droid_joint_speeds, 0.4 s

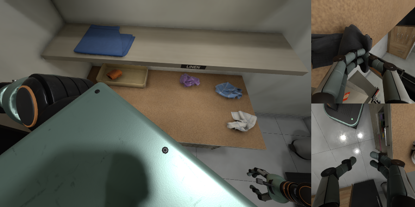R joints -18 45 121 47 -91 -2, 340 -342 988, 4 10 -99, 91 41 7, 32, tips 0 -25 145, 12 24 147, -12 24 146. L joints -49 58 82 120 -58 50, 149 416 876, 5 -67 -74, 13 -73 67, 0, tips 0 8 144, 12 -3 146, -12 -4 147. Torso joints 891. Base. Head 40 62. Camera 100 42 1633, 36 30 -88, 64 -77 0

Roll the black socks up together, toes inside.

[0.00, 0.00, 0.00, 0.00, 0.00, 0.00, 0.74, 0.000, 0.000, 0.000, 0.000, 0.000, 0.000, 0.000, 0.000, 0.000, 0.03, 0.04, -0.08, 0.03, -0.09, -0.11, 1.00, 0.000, 0.000, 0.000, 0.000, 0.000, 0.000, 0.000, 0.000, 0.000, 0.000, 0.000, 0.000, 0.000, 0.00, 0.00]
